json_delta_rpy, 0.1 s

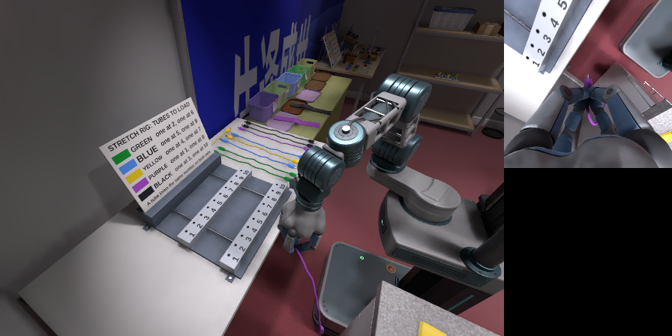R 419 356 950, 6 9 -99, -98 20 -4, 4, tips 0 -9 159, 11 0 159, 0 14 160, -12 0 160. Base. Camera 384 711 1515, 31 -69 -66, -91 -42 1

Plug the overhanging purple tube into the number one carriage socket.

{"arm": {"position": {"x": 21.4, "y": 10.6, "z": -3.5}, "rotation": {"roll": 3.0, "pitch": 2.6, "yaw": -1.7}, "grip": 0.00}}
